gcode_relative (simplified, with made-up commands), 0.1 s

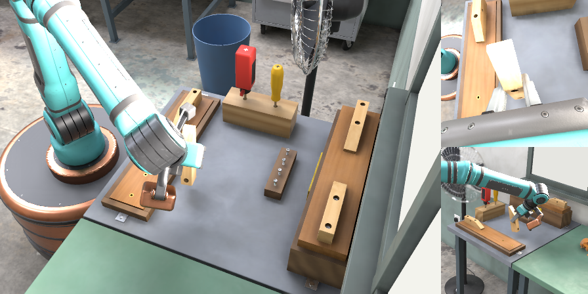R 672 -110 105, -19 56 -81, 95 32 0, 27. Camera 1087 -575 800, -39 56 -73, 84 54 -3

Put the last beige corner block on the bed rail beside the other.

G91 G1 X-2.1 Y-0.4 Z-1.0 A-4.1 B-1.1 C0.1 S0.2
